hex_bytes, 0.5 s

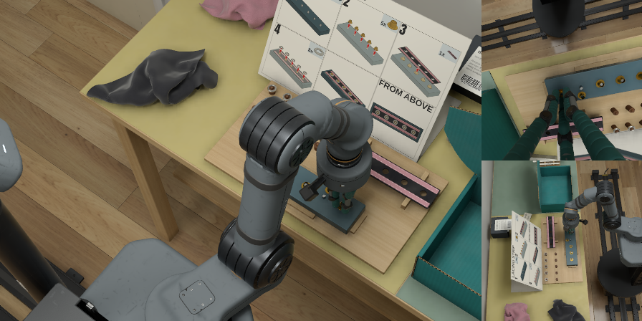R 84 1449 726, 1 100 0, -99 1 12, 11. Camera 2362, -7 86 50, 100 8 0

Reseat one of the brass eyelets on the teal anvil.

7FF7FD847800800800F2C
